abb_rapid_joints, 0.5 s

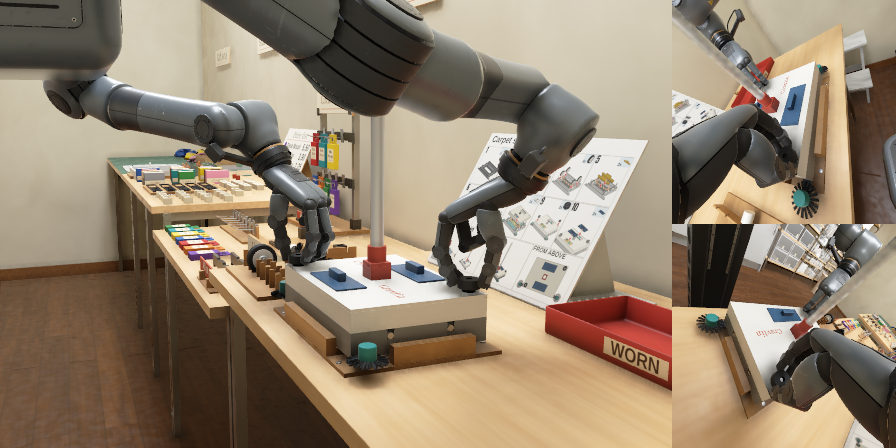R joints 47 29 -46 69 89 -88 -90, 547 -91 920, 0 -1 -100, -59 81 -1, 23, tips 17 26 124, 25 66 125, 6 66 125, -14 42 56. L joints -1 60 -44 132 34 -46 7, 386 134 918, -1 0 -100, -61 79 0, 23, tips 16 -25 124, 25 -65 125, 6 -65 124, -14 -43 56. Torso joints 796. Base. Camera 82 -846 1130, 34 92 -16, 94 -35 0
T_ROB_R: MoveAbsJ [46.8,28.6,-45.9,68.9,88.9,-88.3,-90.4], vmax, fine, tool0;
T_ROB_R: g_MoveTo 23.5;
T_ROB_R: Set_thumb [16.6,26.1,123.7];
T_ROB_R: Set_index [25.3,66.2,124.7];
T_ROB_R: Set_middle [5.6,65.9,124.8];
T_ROB_R: Set_ring [-13.5,42.4,56.3];
T_ROB_L: MoveAbsJ [-1.0,60.2,-44.1,131.5,34.3,-45.8,6.7], vmax, fine, tool0;
T_ROB_L: g_MoveTo 23.3;
T_ROB_L: Set_thumb [15.9,-25.2,123.8];
T_ROB_L: Set_index [25.2,-65.1,124.6];
T_ROB_L: Set_middle [5.6,-64.8,124.1];
T_ROB_L: Set_ring [-13.6,-42.8,56.2];
Set_torso [795.9];
Set_base [0.0,0.0,0.0];

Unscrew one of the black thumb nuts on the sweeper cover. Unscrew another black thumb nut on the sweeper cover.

T_ROB_R: MoveAbsJ [25.6,37.5,-40.3,98.4,60.2,-59.0,-26.4], vmax, fine, tool0;
T_ROB_R: g_MoveTo 38.5;
T_ROB_R: Set_thumb [17.2,19.4,123.4];
T_ROB_R: Set_index [26.4,74.0,124.8];
T_ROB_R: Set_middle [5.6,73.2,124.7];
T_ROB_R: Set_ring [-13.5,40.8,62.0];
T_ROB_L: MoveAbsJ [27.9,62.5,-54.3,117.9,92.2,-62.0,-66.4], vmax, fine, tool0;
T_ROB_L: g_MoveTo 37.7;
T_ROB_L: Set_thumb [16.1,-18.6,123.1];
T_ROB_L: Set_index [26.2,-72.6,124.6];
T_ROB_L: Set_middle [5.6,-72.4,124.1];
T_ROB_L: Set_ring [-13.6,-42.2,61.8];
